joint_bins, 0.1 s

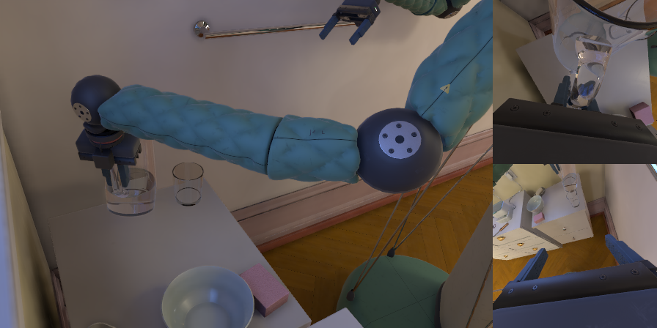R joints 22 47 -54 137 -137 55 17, 504 -17 376, 30 69 -66, 83 -52 -18, 110. L joints 23 43 -16 71 -126 84 -71, 783 613 163, 7 -16 -99, -93 -37 0, 21. Torso joints 945. Camera 285 1101 684, 31 -76 -57, -90 -43 8

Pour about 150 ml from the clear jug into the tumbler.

128 128 128 128 128 128 128 255 122 131 129 137 124 130 143 1 128
